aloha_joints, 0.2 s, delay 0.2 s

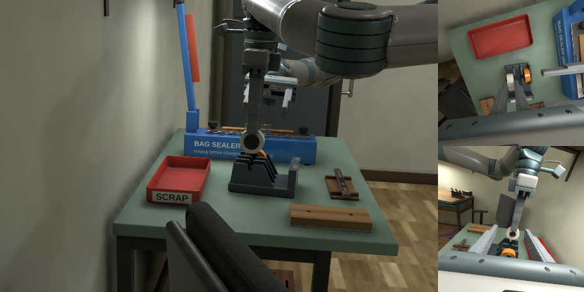R joints 50 48 -64 116 -68 25 -52, 554 -8 172, 18 97 -18, 98 -17 6, 76. L joints 85 26 -80 103 86 -98 65, 584 74 147, 1 -1 -100, -20 -98 1, 17. Torso joints 676. Base. Camera 677 1209 412, -2 -96 -26, -100 1 4
[1.476, 0.446, -1.395, 1.802, 1.504, -1.707, 1.136, 0.13, 0.866, 0.831, -1.117, 2.028, -1.187, 0.437, -0.911, 0.59, 0.676, 0.000, 0.000, 0.000]

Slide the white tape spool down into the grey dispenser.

[1.475, 0.443, -1.400, 1.801, 1.498, -1.710, 1.137, 0.07, 0.864, 0.834, -1.108, 2.027, -1.176, 0.445, -0.918, 0.59, 0.676, 0.000, 0.000, 0.000]
